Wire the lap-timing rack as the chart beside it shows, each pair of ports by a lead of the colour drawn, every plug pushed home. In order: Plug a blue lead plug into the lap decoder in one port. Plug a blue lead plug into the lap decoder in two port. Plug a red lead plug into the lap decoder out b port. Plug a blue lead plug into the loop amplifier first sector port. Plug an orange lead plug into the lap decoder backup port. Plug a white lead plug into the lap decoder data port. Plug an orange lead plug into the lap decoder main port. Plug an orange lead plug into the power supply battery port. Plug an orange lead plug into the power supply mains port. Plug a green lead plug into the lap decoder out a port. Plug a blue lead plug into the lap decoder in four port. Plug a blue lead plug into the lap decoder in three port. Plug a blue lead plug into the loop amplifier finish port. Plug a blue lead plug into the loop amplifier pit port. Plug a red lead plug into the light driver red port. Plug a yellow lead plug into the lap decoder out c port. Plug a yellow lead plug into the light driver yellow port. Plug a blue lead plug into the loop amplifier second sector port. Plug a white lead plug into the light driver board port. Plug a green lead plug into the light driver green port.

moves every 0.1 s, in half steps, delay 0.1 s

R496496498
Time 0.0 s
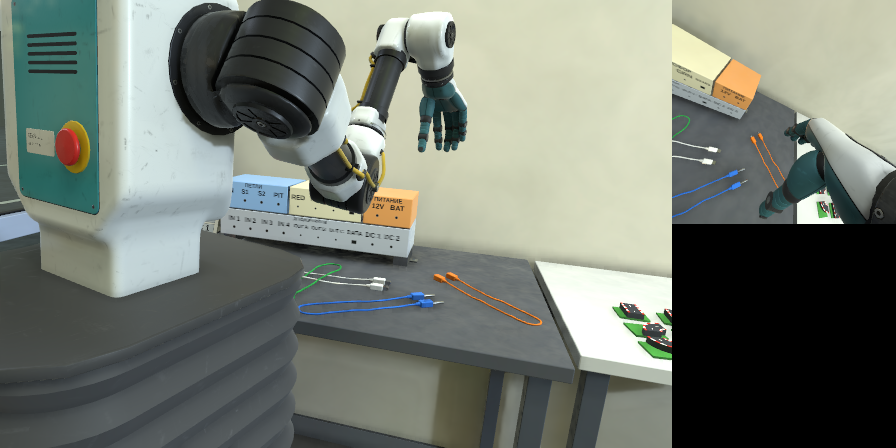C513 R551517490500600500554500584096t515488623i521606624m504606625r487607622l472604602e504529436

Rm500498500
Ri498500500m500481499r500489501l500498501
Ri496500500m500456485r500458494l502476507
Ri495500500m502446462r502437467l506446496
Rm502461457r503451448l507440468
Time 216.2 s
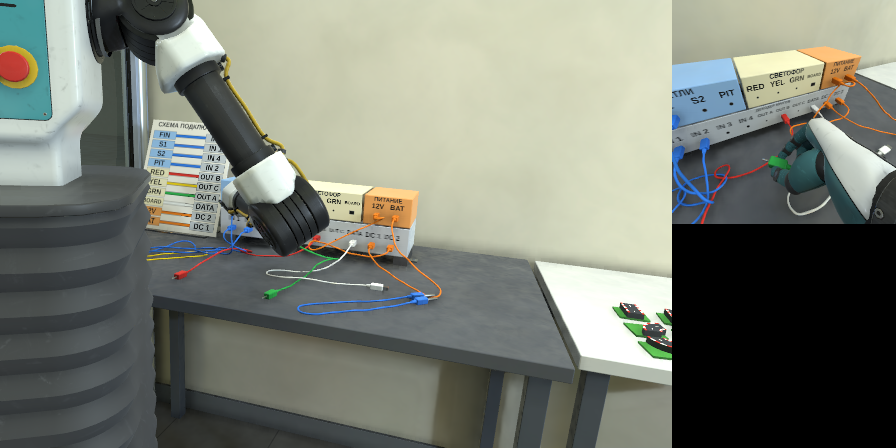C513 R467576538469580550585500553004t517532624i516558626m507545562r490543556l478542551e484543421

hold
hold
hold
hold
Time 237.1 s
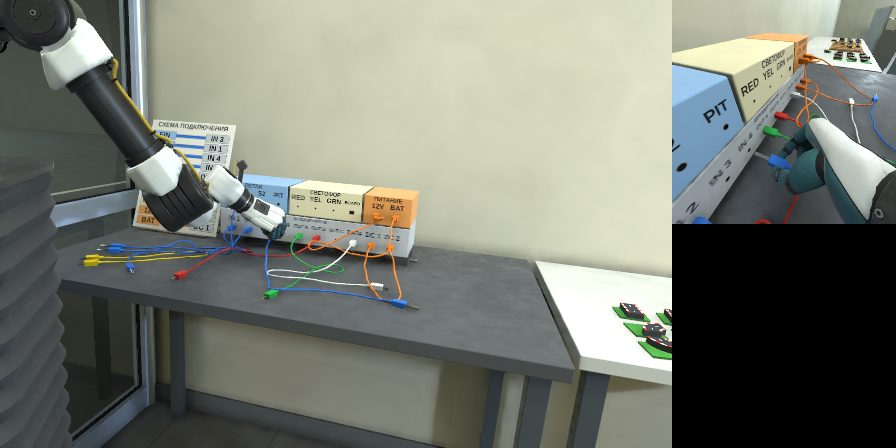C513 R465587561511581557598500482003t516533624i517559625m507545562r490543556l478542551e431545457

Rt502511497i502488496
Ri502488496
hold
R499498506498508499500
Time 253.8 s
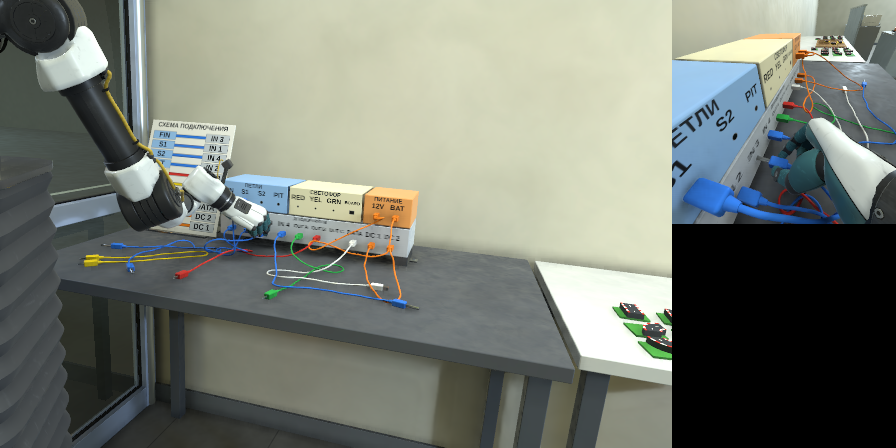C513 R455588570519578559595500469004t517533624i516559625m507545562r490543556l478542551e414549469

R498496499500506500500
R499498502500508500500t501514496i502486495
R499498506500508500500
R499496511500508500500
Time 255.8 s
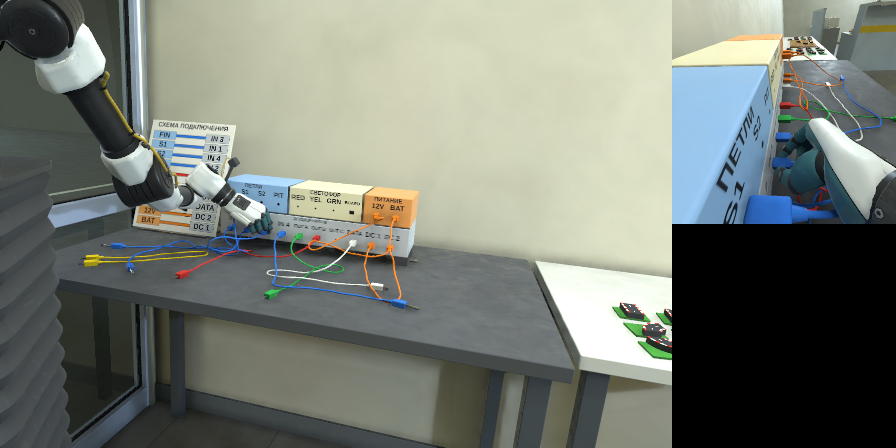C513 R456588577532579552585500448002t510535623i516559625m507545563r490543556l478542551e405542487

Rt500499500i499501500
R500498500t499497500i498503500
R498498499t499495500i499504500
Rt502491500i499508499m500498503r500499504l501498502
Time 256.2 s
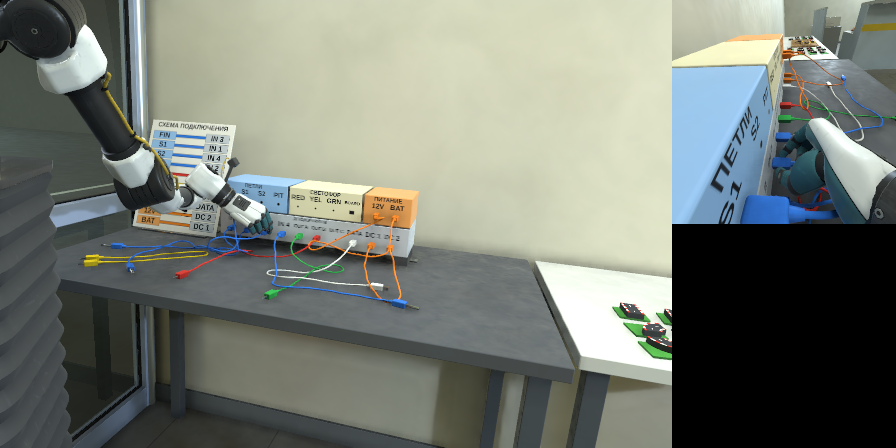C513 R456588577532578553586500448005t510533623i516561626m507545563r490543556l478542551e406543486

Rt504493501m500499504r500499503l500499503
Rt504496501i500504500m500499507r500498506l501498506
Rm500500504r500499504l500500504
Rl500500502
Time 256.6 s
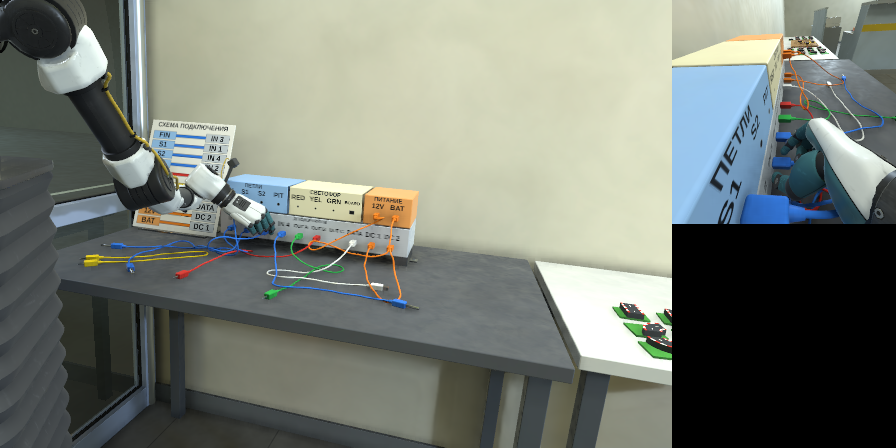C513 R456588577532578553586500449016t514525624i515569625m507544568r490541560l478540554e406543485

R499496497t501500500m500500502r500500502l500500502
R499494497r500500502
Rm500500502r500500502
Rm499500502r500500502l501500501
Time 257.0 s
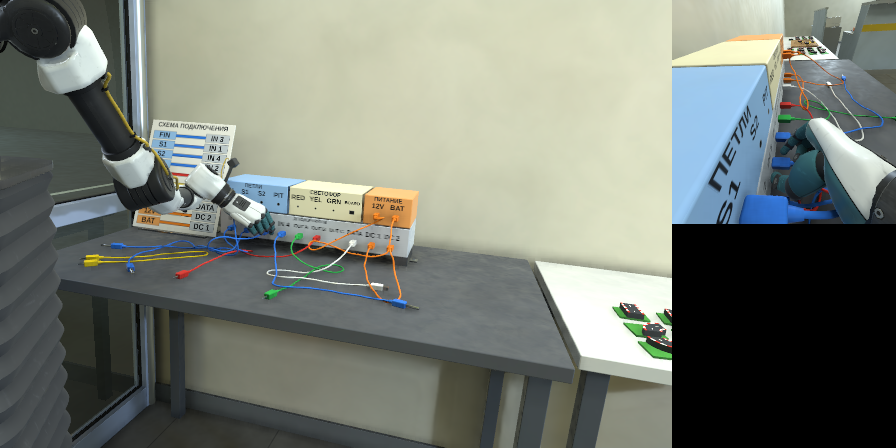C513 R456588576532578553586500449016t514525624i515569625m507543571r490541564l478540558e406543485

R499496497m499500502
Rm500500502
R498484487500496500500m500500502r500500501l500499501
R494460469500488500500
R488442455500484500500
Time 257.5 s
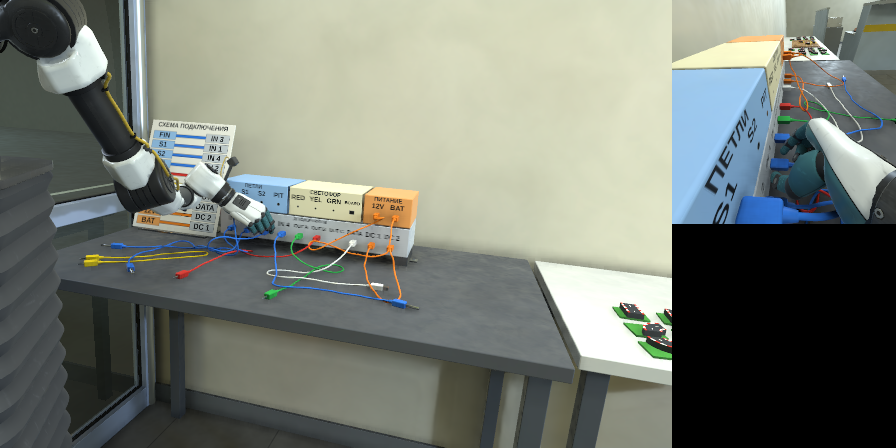C513 R456587576531578554586500450016t515525624i515569625m506543574r490540566l479539559e407544484

R484438446500476500500
R478440440503466499500
R470442437503458499500
R456448438503452499500
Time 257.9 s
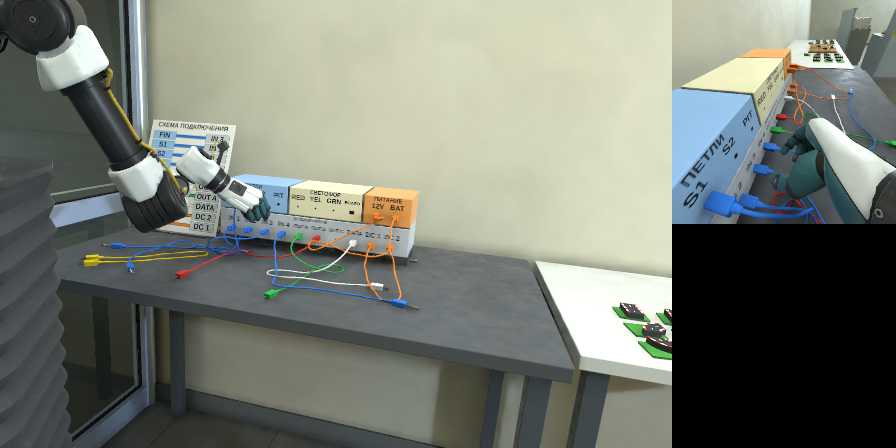C513 R452574564519578560595500469016t515525624i515569625m506543574r490540566l478539560e417549467

R440458443500444500500
R423478454500440500500
R414494470500438500500
R409508483500438500500
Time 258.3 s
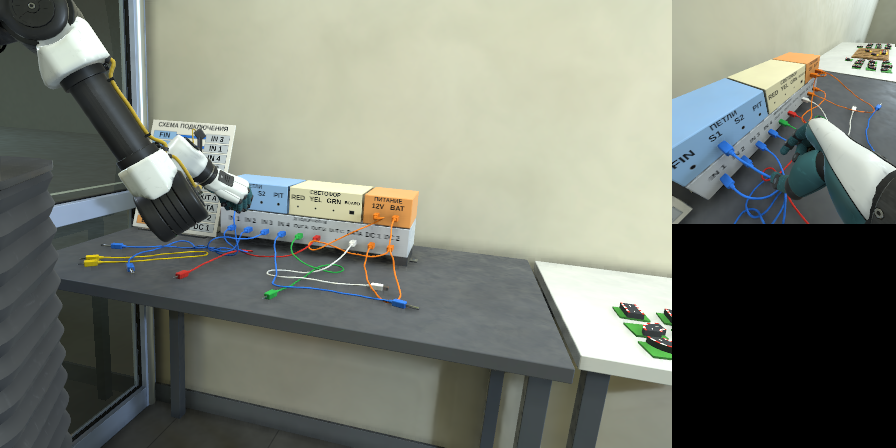C513 R438567553495577563600500508016t515525624i515569625m506543574r490540566l478539560e431546446

R410514495500438500500
R410522499497438501500
R410524502497438501500
R408526503500438500500
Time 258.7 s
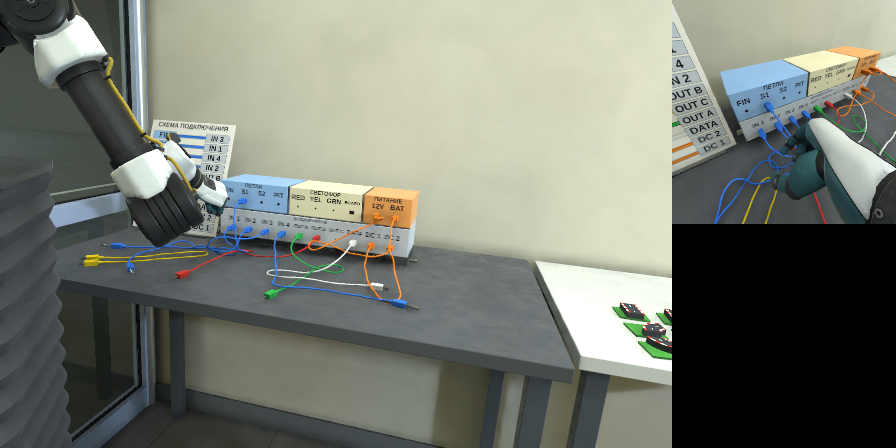C513 R421570552472578556589500545016t515525624i515569625m506543574r490540566l478539560e432546437

R404526501500438500500
R401528499500440500500
R407526500500446500500
R441516500500466500500
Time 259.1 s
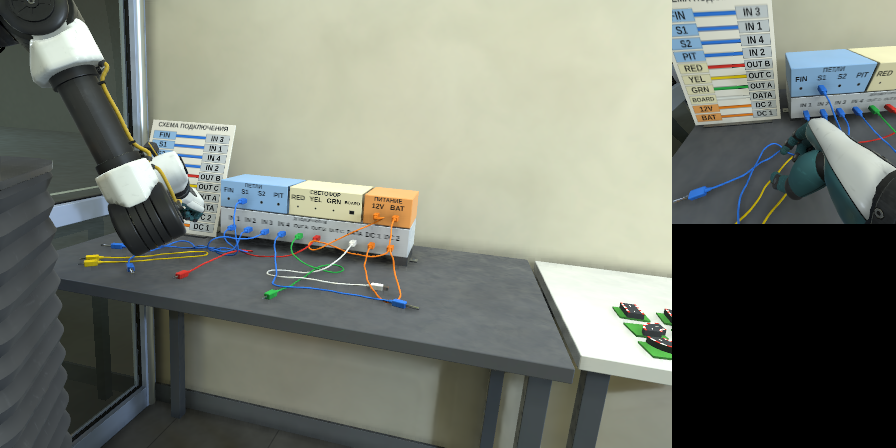C513 R398577551450579536558500582016t515525624i515569625m506543574r490540566l478539560e425549435

R478504502500486500500
hold
hold
hold
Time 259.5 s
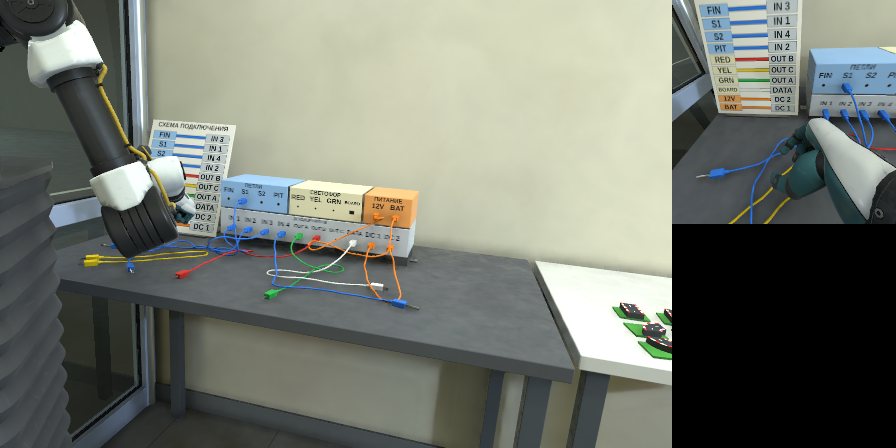C513 R393578551446579530549500587016t515525624i515569625m506543574r490540566l478539560e422551436

hold
R496500503
hold
hold
R497498501
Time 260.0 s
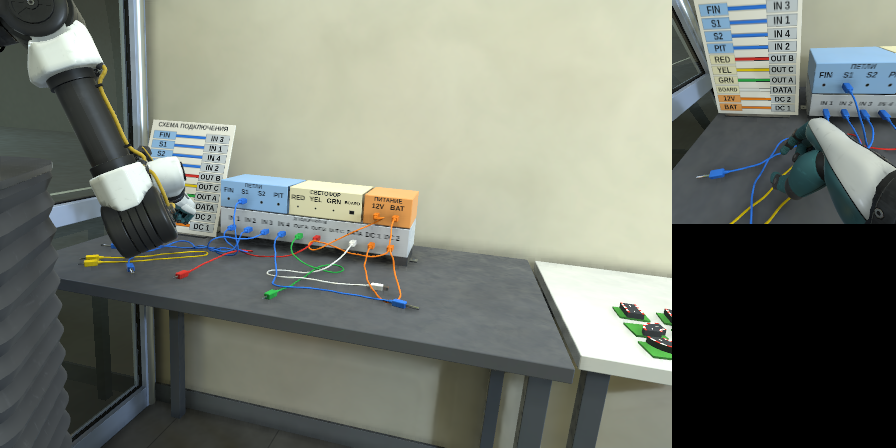C513 R393579551446579530549500587016t515525624i515569625m506543574r490540566l478539560e422551436

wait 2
B499498505
B496493519
B491487537
B488482549
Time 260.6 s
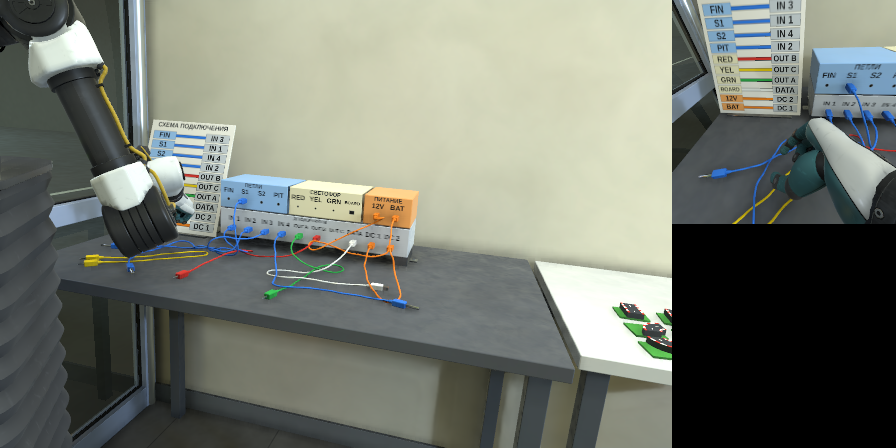C513 R391579552446579529547500588016t515525624i515569625m506543574r490540566l478539560e423551438

B488481551
B491484543
B494490527
hold
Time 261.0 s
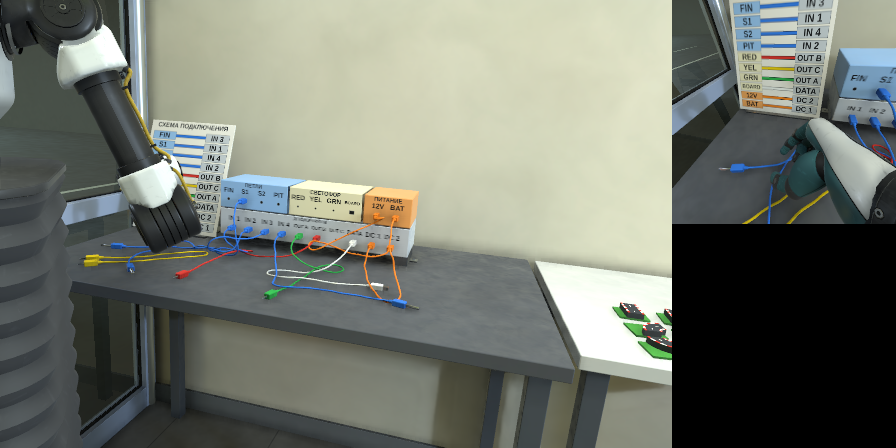C513 R383579555442579521534500594016t515525624i515569625m506543574r490540566l478539560e429551446

hold
hold
hold
hold
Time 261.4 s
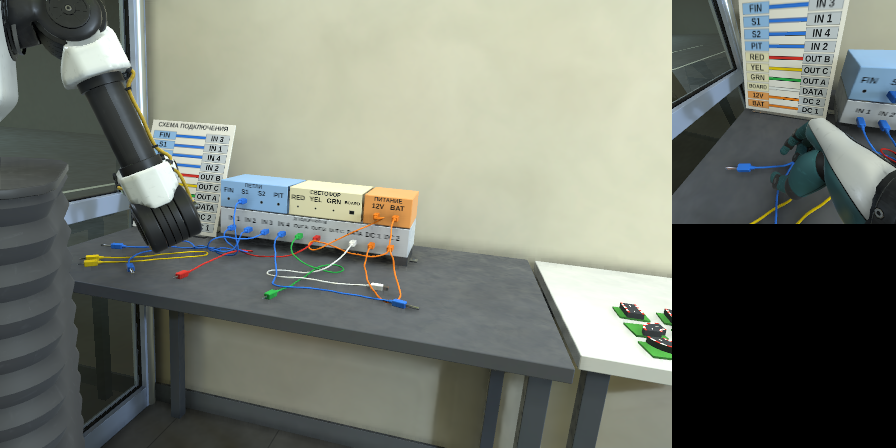C513 R380579555442579520533500595016t515525624i515569625m506543574r490540566l478539560e429552447

hold
hold
hold
hold
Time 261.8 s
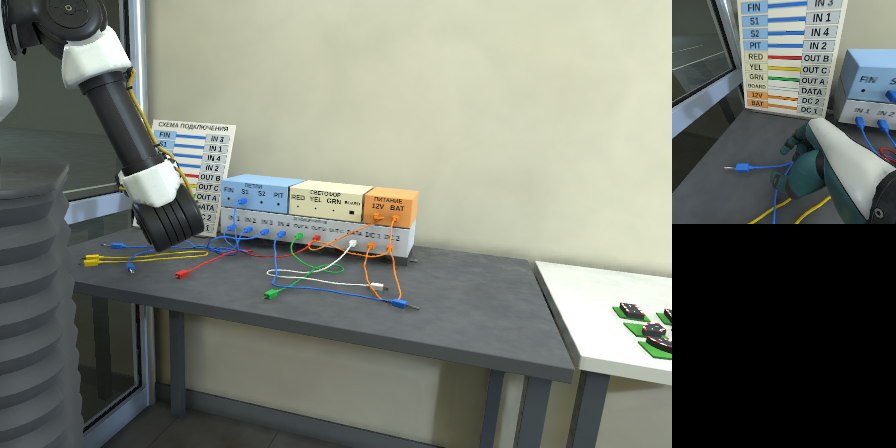C513 R381579555442579520533500595016t515525624i515569625m506543574r490540566l478539560e430551447

R480508507500488500500
R466522513500478500500
R458528519500472500500
R456528519500472500500
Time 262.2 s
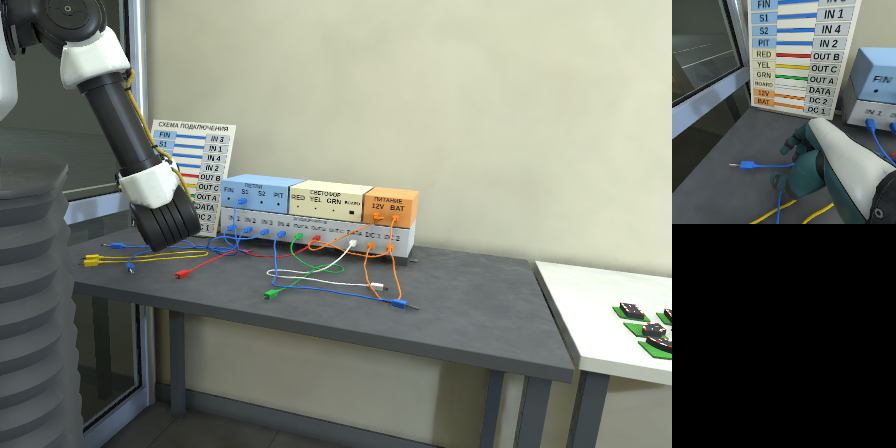C513 R378581556440579516525500597016t515525624i515569625m506543574r490540566l478539560e427552449

R456528519500470500500
R457526516500472500500
R475514509501482498500
R490504502
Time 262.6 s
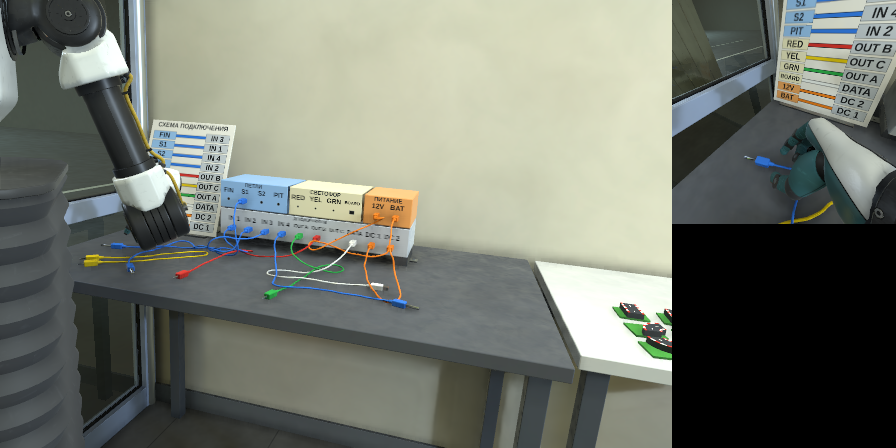C513 R369588560438579503504500600016t515525624i515569625m506543574r490540566l478539560e421554457

R498498499500500500500
hold
R497498501
R486508506500502500500
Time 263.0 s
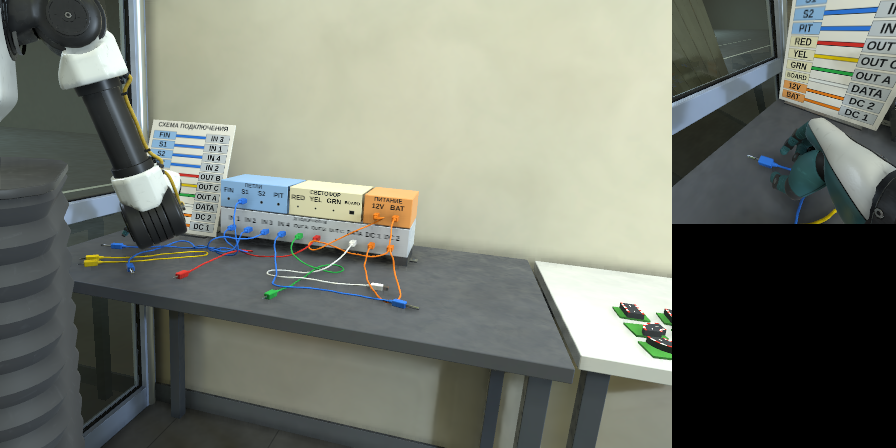C513 R368588561439579501502500600016t515525624i515569625m506543574r490540566l478539560e420554458

R472518510
R466522513500504500500
R466522513
R473526508500502500500
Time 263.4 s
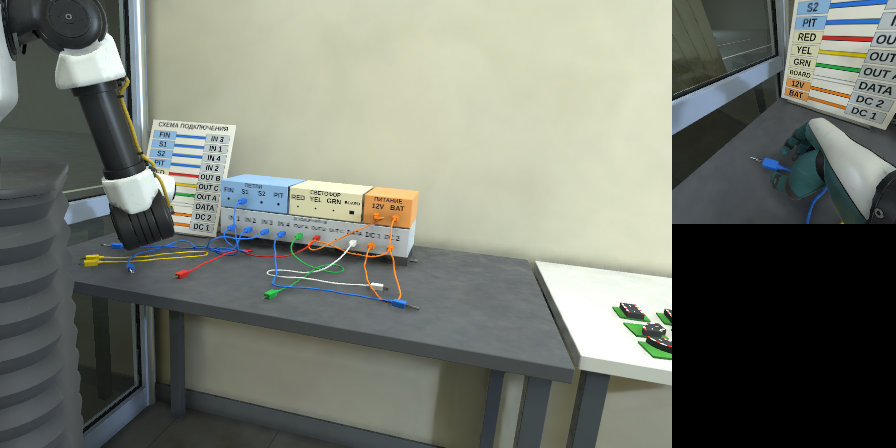C513 R363592563438579502503500600016t515525624i515569625m506543574r490540566l478539560e413556459

R482528504
R490526502
R496520500
R498510499
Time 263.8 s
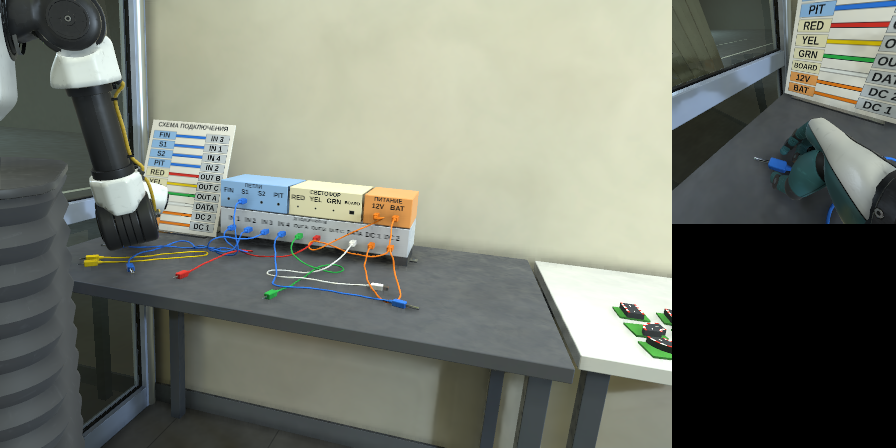C513 R359597564438579502504500600016t515525624i515569625m506543574r490540566l478539560e407557460

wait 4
R499496497
hold
hold
hold
Rt500504500i500495500
hold
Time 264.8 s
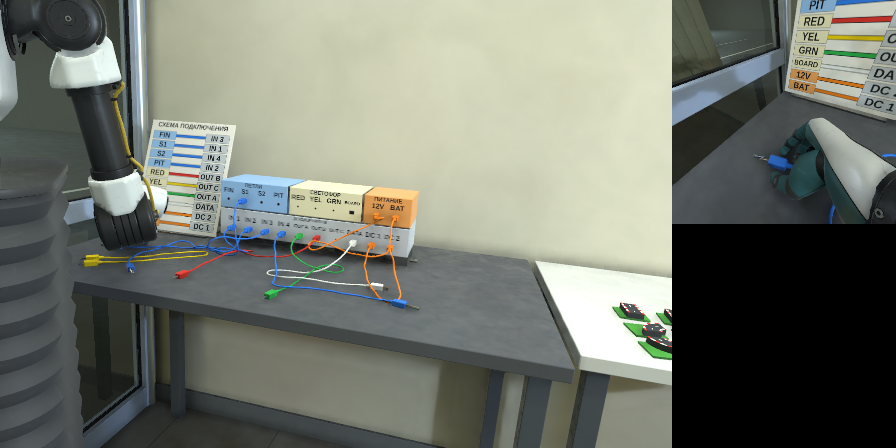C513 R359600564438579502504500600016t515525624i515569625m506543574r490540566l478539560e406557460

Rt500504500i500495500
Rt500504500i500495500
Rt500504500i500495500
Ri500495500
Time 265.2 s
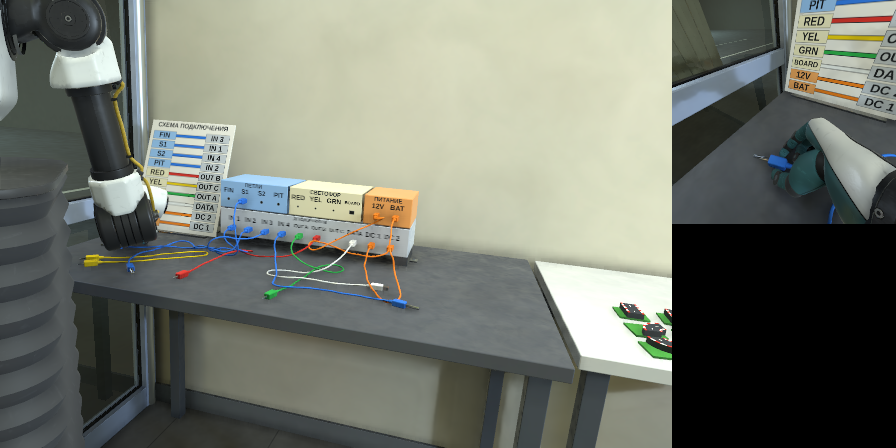C513 R359600564438579502504500600010t515529624i515564625m506543574r490540566l478539560e406557460

Rt500504500i501495500
Rt500502499i500497499
Rt501508498i502492497m500500498r500500498l501501498
Rt501514496i502486495m500500497r500500497
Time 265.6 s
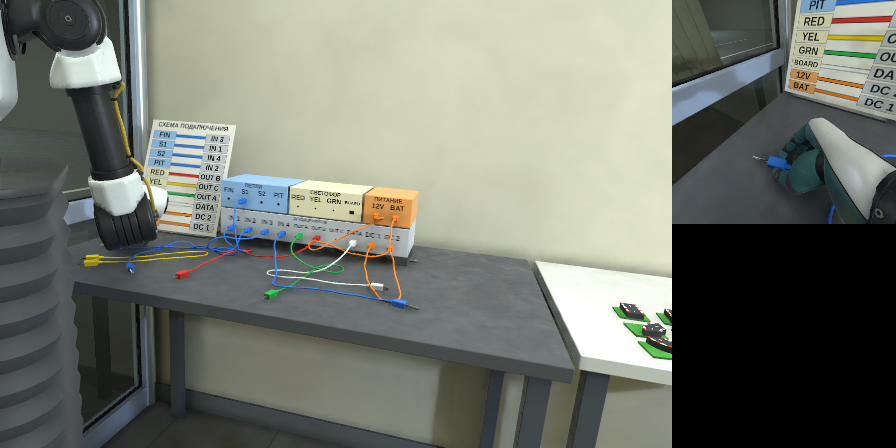C513 R359600564438579502504500600005t515532625i516560626m506543574r490540566l478539560e406557460

Rt501515495i502486495m500500497r500500497l501500497
Rt501516495i502485495m500500497r500500497l501500497
Rt502516495m500500497r500500497
Rt502515495m500500497r500500497l500500498
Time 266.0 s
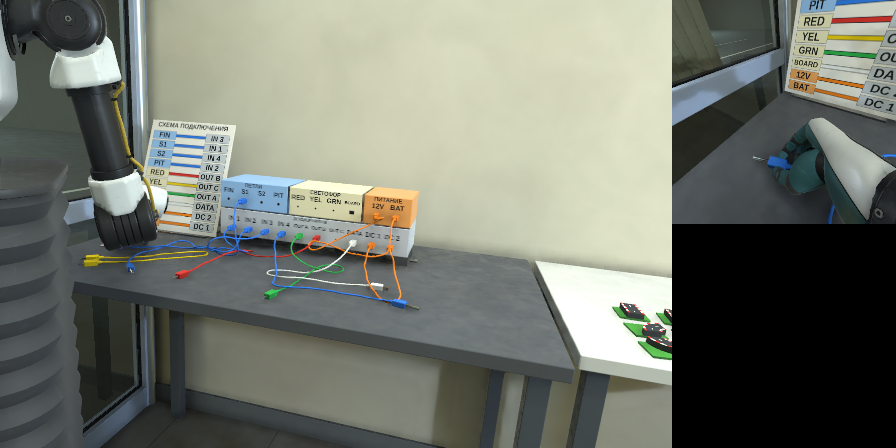C513 R359600564438579502504500600003t515533624i516559625m506544572r490540563l479539557e406557460

Ri503485494m500500497r500500497l500500498
R501480498500506500500t503523491i504478490m500500497l500500498
R508450498500514500500t504527489i505474488m500500497r500501497l500501498
R521432495500528500500i504473487m500500497l500501498
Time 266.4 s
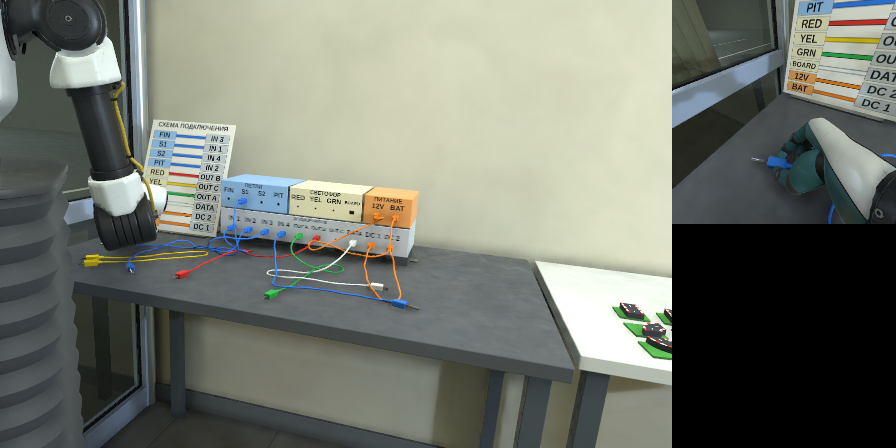C513 R360597564438579504507500600002t515533624i518558625m506544567r490540559l479540553e406557459

R539432496501546498500t504527489i503473487m500500497
R556442496501556498500m500501498r500501499l500501499
R572450498498560499500
R580456500498560499500
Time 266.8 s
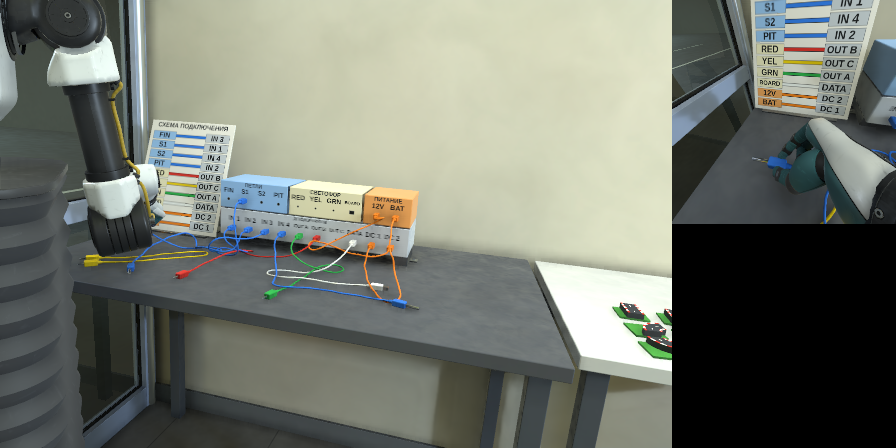C513 R367585564442579521534500594003t515533624i516558625m506544564r490541557l478541552e407558453

R586458501498560499500m500500499r500501499
R586458501499562497500
R586458501499562497500
R583458501499560497500
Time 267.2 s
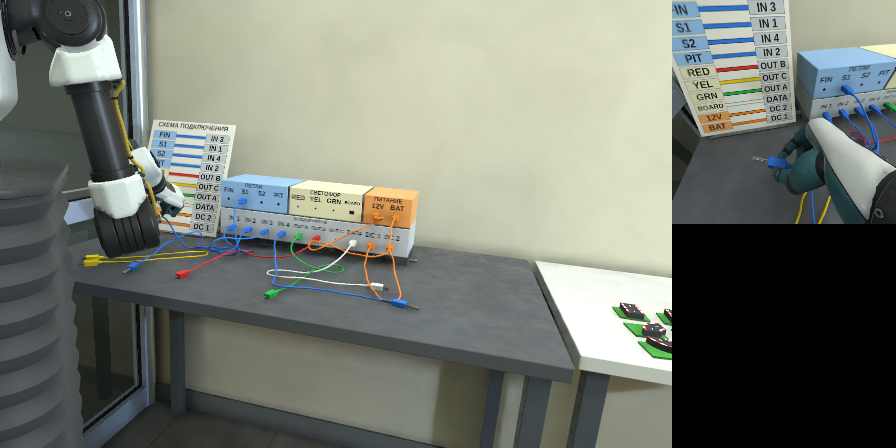C513 R386577565456579542571501571003t515533624i516558625m506545563r490542556l478541551e411557451

R585458502498560499500
R584460504498560499500
R583460506499562497500
R578466510499562497500
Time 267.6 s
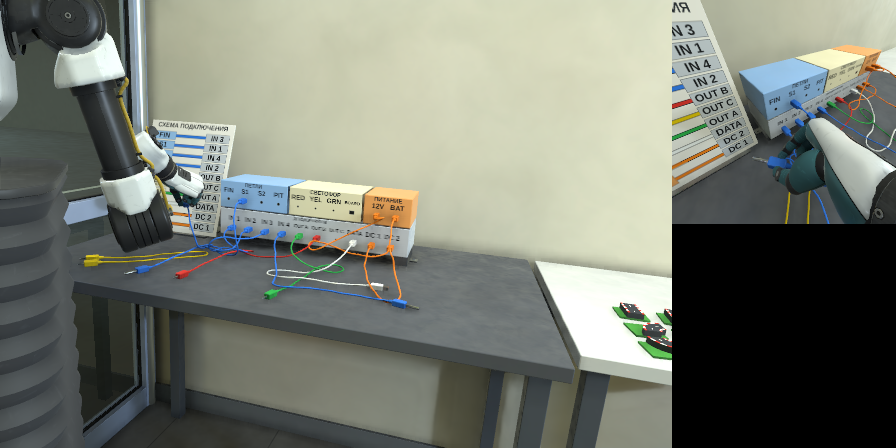C513 R407567565481580557595501530003t515533624i516558625m506545563r490542556l478541551e414556457

R569472514498562499500
R555490525496560498500
R537508538496560498500t505528488i505474488r499501500
R520514535498548499500
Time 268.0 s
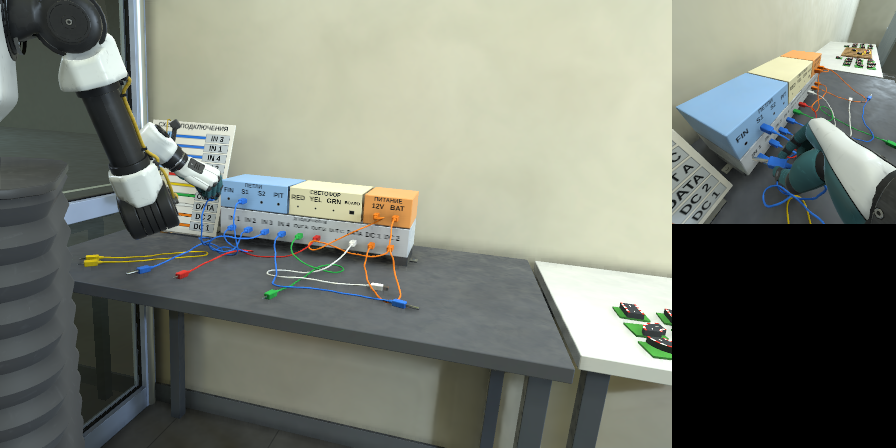C513 R422564569508580559599500487003t515533624i516558625m506545563r490542556l478541551e413553470

R506506519
R499500502500506500500
hold
hold
